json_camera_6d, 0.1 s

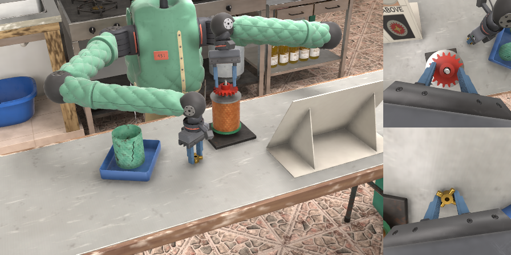R 13 105 1588, 5 86 51, -65 42 -63, 33. L 122 -157 1635, 5 99 11, -100 5 2, 52. Camera 919, -5 -86 -51
{"right": {"position": [0.013, 0.105, 1.588], "rotation": [0.756, 0.304, -0.579, -0.653, 0.415, -0.634], "gripper": 0.033}, "left": {"position": [0.122, -0.157, 1.635], "rotation": [-0.013, 0.107, -0.994, -0.999, 0.051, 0.018], "gripper": 0.052}}

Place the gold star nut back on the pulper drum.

{"right": {"position": [0.012, 0.073, 1.569], "rotation": [0.793, 0.276, -0.544, -0.608, 0.434, -0.665], "gripper": 0.023}, "left": {"position": [0.122, -0.179, 1.622], "rotation": [-0.009, 0.107, -0.994, -0.999, 0.052, 0.014], "gripper": 0.052}}
